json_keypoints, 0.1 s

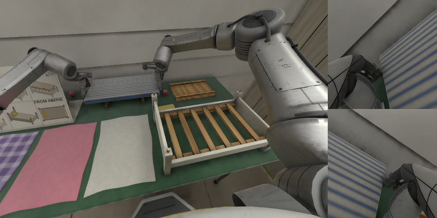R 764 -114 81, 0 3 -100, 99 -15 -1, 103, tips 9 -10 132, 24 105 137, 7 113 135, -11 113 132. L 772 318 82, 1 14 -99, -99 -11 -2, 104, tips 9 10 133, 26 -112 135, 6 -113 135, -11 -113 131. Base. Head -12 46. Camera 136 -15 507, 68 -14 -72, -21 -98 0
{"right": {"points": [764.0, -117.9, 200.6, 703.0, -104.8, 81.1, 824.3, -123.4, 80.1], "thumb": [8.8, -10.2, 132.3], "index": [23.9, 104.6, 136.7], "middle": [6.6, 112.8, 135.3], "ring": [-11.2, 112.8, 131.7]}, "left": {"points": [771.3, 301.4, 200.9, 710.7, 311.3, 80.6, 833.7, 324.6, 83.5], "thumb": [8.8, 9.6, 133.2], "index": [25.5, -112.3, 134.9], "middle": [6.5, -112.6, 135.3], "ring": [-11.4, -113.2, 131.3]}, "base": [0.0, 0.0, 0.000], "head": [-0.208, 0.802]}

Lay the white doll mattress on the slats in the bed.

{"right": {"points": [761.7, -119.6, 213.9, 708.1, -107.8, 94.4, 814.7, -123.9, 93.6], "thumb": [9.5, -6.4, 133.5], "index": [25.6, 100.1, 137.7], "middle": [6.6, 113.0, 135.3], "ring": [-11.2, 112.4, 131.6]}, "left": {"points": [769.3, 292.3, 214.3, 708.8, 301.7, 94.0, 831.6, 316.2, 96.9], "thumb": [8.8, 9.9, 133.1], "index": [25.9, -112.4, 134.8]}, "base": [0.1, -0.1, 0.000], "head": [-0.207, 0.802]}
